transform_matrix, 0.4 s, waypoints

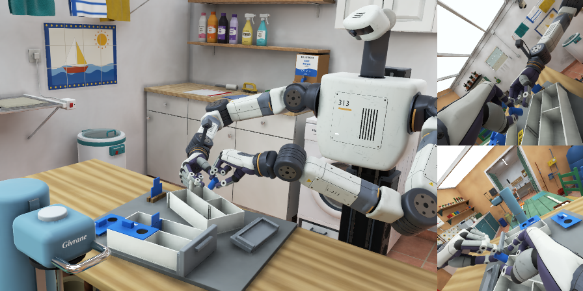R 530 -256 132, 25 92 -30, 97 -25 6, 19, tips 15 23 124, 15 71 126, 6 44 72, -10 41 65, -22 40 58. L 535 -223 147, 20 -60 -78, -2 79 -61, 4, tips 15 -34 124, 16 -61 125, 7 -44 64, -10 -41 57, -22 -41 52. Base. Camera 1386 418 541, -77 -58 -27, -61 79 4
right matrix: 0.022 0.967 0.252 0.530 0.310 -0.246 0.918 -0.256 0.951 0.057 -0.305 0.132; gripper: 0.019; thumb: 0.015 0.023 0.124; index: 0.015 0.071 0.126; middle: 0.006 0.044 0.072; ring: -0.010 0.041 0.065; little: -0.022 0.040 0.058
left matrix: -0.980 -0.018 0.200 0.535 -0.136 0.790 -0.597 -0.223 -0.148 -0.612 -0.777 0.147; gripper: 0.004; thumb: 0.015 -0.034 0.124; index: 0.016 -0.061 0.125; middle: 0.007 -0.044 0.064; ring: -0.010 -0.041 0.057; little: -0.022 -0.041 0.052
base: 0.000 0.000 0.000

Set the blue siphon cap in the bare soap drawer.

right matrix: 0.022 0.968 0.252 0.518 0.309 -0.246 0.919 -0.297 0.951 0.058 -0.304 0.146; index: 0.015 0.071 0.125; middle: 0.006 0.044 0.073; ring: -0.010 0.041 0.066; little: -0.022 0.040 0.059
left matrix: -0.967 0.143 0.210 0.517 0.046 0.911 -0.409 -0.209 -0.250 -0.386 -0.888 0.129; gripper: 0.000; thumb: 0.016 -0.046 0.121; index: 0.017 -0.049 0.121; middle: 0.007 -0.045 0.063; ring: -0.010 -0.042 0.056; little: -0.022 -0.042 0.051
